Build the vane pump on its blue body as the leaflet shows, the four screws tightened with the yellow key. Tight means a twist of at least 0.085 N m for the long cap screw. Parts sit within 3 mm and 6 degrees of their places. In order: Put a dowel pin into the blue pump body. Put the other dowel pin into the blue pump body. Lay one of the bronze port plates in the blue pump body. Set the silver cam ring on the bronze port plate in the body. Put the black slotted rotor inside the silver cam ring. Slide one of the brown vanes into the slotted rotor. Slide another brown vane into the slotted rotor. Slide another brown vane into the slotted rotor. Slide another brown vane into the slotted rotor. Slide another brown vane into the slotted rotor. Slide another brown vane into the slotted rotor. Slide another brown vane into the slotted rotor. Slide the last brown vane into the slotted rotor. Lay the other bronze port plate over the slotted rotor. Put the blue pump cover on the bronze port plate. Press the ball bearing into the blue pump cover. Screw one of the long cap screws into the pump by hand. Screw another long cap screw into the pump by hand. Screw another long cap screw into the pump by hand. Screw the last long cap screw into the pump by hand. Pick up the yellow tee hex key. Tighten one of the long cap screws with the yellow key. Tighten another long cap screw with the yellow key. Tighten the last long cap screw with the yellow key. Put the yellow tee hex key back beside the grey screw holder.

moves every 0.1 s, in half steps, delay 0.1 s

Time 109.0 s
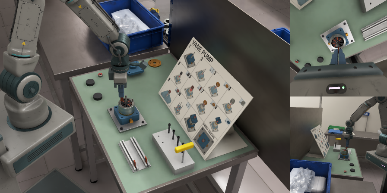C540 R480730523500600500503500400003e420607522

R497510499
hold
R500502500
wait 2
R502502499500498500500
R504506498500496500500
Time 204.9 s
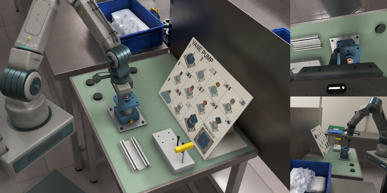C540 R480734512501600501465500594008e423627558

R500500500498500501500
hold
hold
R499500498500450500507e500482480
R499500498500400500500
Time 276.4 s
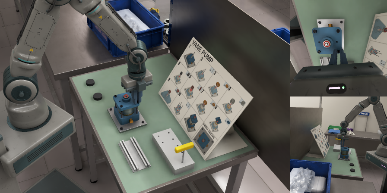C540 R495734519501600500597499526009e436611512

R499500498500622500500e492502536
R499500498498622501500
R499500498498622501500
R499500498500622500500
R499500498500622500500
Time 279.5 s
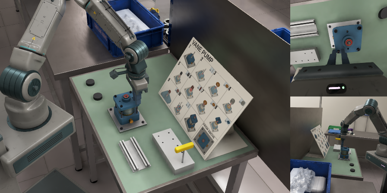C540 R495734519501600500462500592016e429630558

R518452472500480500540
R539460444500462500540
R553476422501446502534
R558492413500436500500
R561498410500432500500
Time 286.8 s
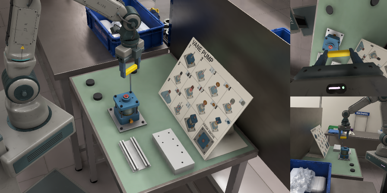C540 R489710534501600501566499575069e418604509

hold
hold
R500500500500548500500
R500500500500594500500
R500500500498612501500
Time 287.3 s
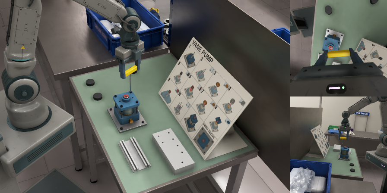C540 R489711534501600501581499558069e418604510

R500500500498614501500
R500500500500614500500
R499500498500614500500
R500500500500614500500
R500500500498614501500
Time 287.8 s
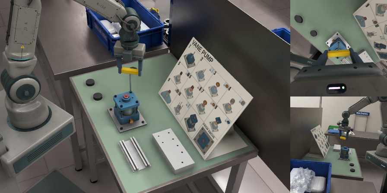C540 R488711534501600501595499469069e417604511

R500500500498614501500
R499500498500614500500
R499500498500614500500
R499500498500614500500e497502517
R499500498499616503500
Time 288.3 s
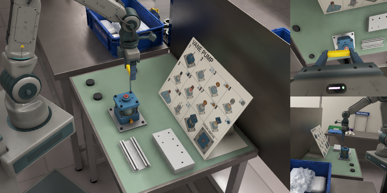C540 R489711534501600500521500402069e417604513

R499500498498610501500
R499500498498590501500
R499500498500568500500
R499500498498556501500
R499500498498552501500
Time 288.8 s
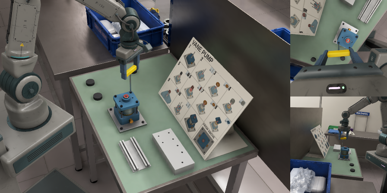C540 R489711534501600501435501424069e416605517

R499500498498540501500
R499500498500526500500
R499500498498518501500
R500500500498518501500
R499500498498518501500
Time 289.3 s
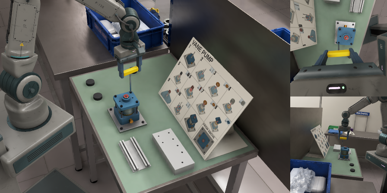C540 R489711534501600500416501446069e416605518

R499500498500520500500
R499500498500532500500
R499500498498544501500
R500500500498538501500
R499500498498526501500
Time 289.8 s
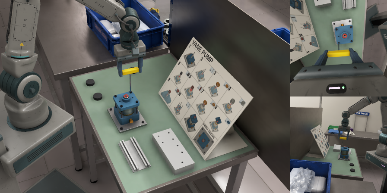C540 R489711534501600500405501468069e415605518

R499500498501520502500
R500500500500496500500
hold
hold
hold
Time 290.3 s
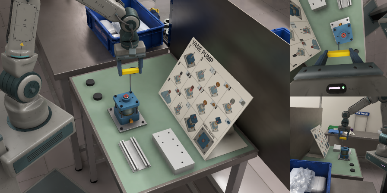C540 R489711534501600500403501476069e415605519

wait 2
R500498500
R500490500
R500482500500496500500
R500474500500472500500
R500472500500446500500
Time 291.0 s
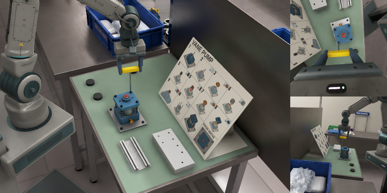C540 R489707534501600500405501468069e414604517

R498474496500420500500
R496480491500402500500
R495486485500394500500
R492492482498392501500
R491496480498392501500
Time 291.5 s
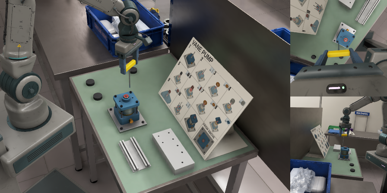C540 R488703532501600500463500407069e412603511

R491498480500392500500
R492498477500390500500
R492498477500390500500
R491500480500392500500
R491502480498392501500
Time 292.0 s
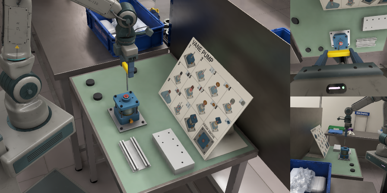C540 R485702526501600500557500418069e410602507

R493500479498392501500
R492498477500392500500
R490498478500390500500
R490500478500390500500
R493500479500392500500
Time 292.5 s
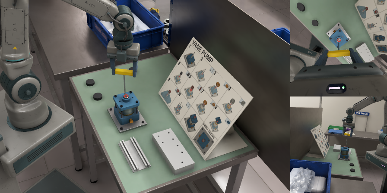C540 R483702520501600500600499504069e407601504

R493500479500392500500
R490500478500390500500
R491500480500392500500
R493500479500398500500
R494502481500410500500
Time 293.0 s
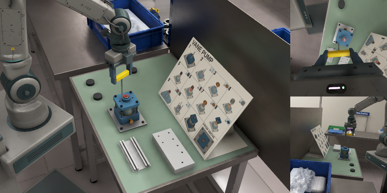C540 R481703515501600500553500585069e405601502

R494502487500438500500
R497504493500470500500
R498502496500490500500
hold
hold
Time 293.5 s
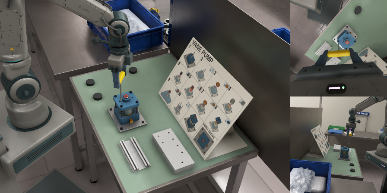C540 R480703513501600500526500597069e404601501

R500500500
R500502500500498500500
R502514499500496500500
R502526499500494500500
R502528499500494500500
R502524499499494498500
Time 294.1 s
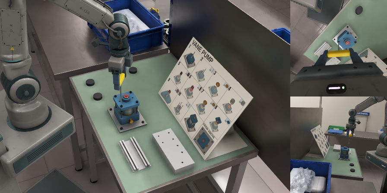C540 R480707512501600500523500597069e407601502

R499520498
R500514500
R500506500
hold
hold
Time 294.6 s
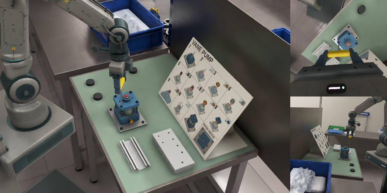C540 R480710512501600499521500598069e408601503

R500494500
R500482500
R500474500
R500476500
R501482502
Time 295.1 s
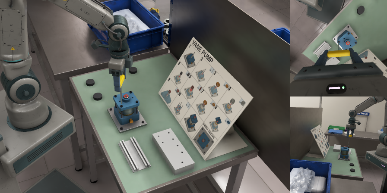C540 R480706512501600499521500598069e406601502

R500486500501500502500
R500490500
R500492500
hold
hold
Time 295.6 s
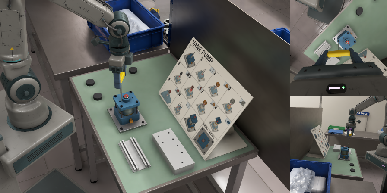C540 R480703512501600500521500598069e404601501

hold
R500514500500504500500
R500528500500506500500
R502530499500506500500
R502524499500506500500
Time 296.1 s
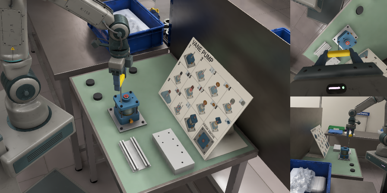C540 R480707512501600500524500597069e406601502

R500518500
R500514500
R500508500
R500502500499500498500
R500500500
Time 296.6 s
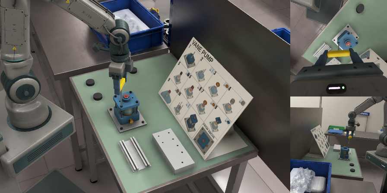C540 R480711512501600500526500597069e408602503

hold
R502500499500508500500
R502500499500546500500
R500500500499588498500
R500500500499610498500
